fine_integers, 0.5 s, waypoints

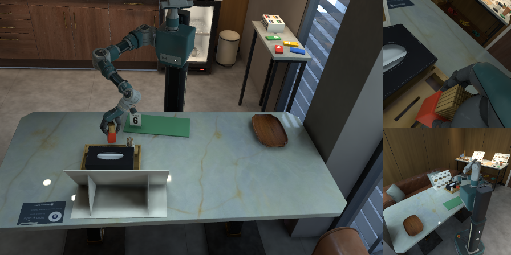R 661 -98 877, 14 -1 -99, 63 -77 9, 35, tips 15 21 125, 24 71 126, 6 71 125, -10 43 56, -22 42 51. Base. Camera 1864 602 2065, -75 -17 -64, -30 95 9
66053,-9780,87737,29021,10374,1938,3479,1501,2086,12455,2411,7055,12578,640,7075,12522,-1044,4294,5578,-2188,4183,5090,0,0,0

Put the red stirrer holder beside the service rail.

72715,-16552,86325,29848,5594,2215,1984,1648,3844,12066,2286,6021,12361,602,6144,12241,-1021,4242,5586,-2144,4178,5085,-3,-1,0
